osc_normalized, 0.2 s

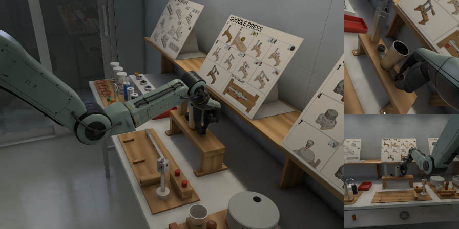R 750 177 146, 0 0 -100, 85 53 1, 16, tips 19 32 149, 22 80 150, 8 53 84, -14 50 75. Camera 280 -692 746, 32 81 -49, 94 -35 2

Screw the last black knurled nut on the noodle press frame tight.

[0.000, 0.000, 0.000, 0.000, 0.000, 0.000, 0.82, -0.080, 0.039, 0.000, 0.069, -0.033, -0.001, 0.000, 0.000, 0.000, 0.000, 0.000, 0.000]
